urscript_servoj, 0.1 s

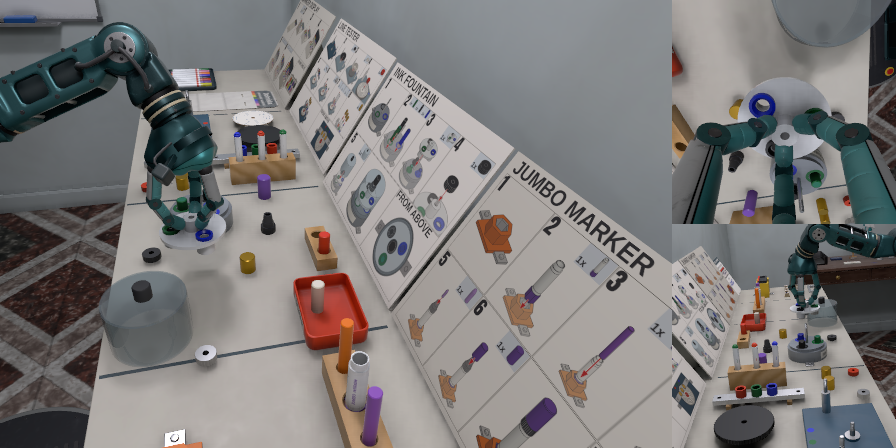R joints 1 8 104 -28 -83 -137, 465 -61 960, 0 0 -100, -67 74 0, 19, tips 0 -16 152, 16 9 152, -16 9 152. Torso joints 825. Camera 447 -706 1361, 31 78 -55, 94 -34 4
servoj([0.0239, 0.1352, 1.8156, -0.4918, -1.4417, -2.3918])
rq_move(223)
set_thumb([0.000, -0.016, 0.152])
set_index([0.016, 0.009, 0.152])
set_middle([-0.016, 0.009, 0.152])
set_torso([0.825])

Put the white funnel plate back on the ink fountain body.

servoj([-0.1086, 0.1763, 1.8363, -0.5492, -1.5599, -2.3185])
rq_move(249)
set_thumb([0.000, 0.009, 0.137])
set_index([-0.016, -0.010, 0.128])
set_middle([0.014, -0.008, 0.129])
